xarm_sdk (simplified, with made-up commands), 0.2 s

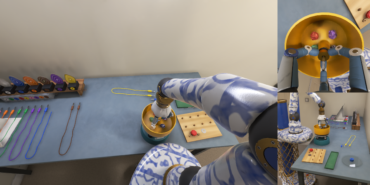R 304 165 179, 0 1 -100, -70 -71 -1, 26, tips 0 -22 131, 19 9 131, -17 9 131. Base. Head 19 52. Camera 11 175 753, 58 20 -79, 32 -95 0
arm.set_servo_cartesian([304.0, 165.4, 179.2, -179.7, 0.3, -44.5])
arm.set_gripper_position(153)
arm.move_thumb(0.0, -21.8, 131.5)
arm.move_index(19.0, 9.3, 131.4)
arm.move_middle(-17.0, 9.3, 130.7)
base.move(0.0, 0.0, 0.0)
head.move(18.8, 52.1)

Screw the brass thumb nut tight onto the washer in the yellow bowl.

arm.set_servo_cartesian([303.5, 164.9, 177.9, -179.8, 0.3, -44.6])
arm.set_gripper_position(164)
arm.move_thumb(0.0, -23.3, 131.5)
arm.move_index(19.3, 10.0, 131.3)
arm.move_middle(-18.1, 9.0, 130.8)
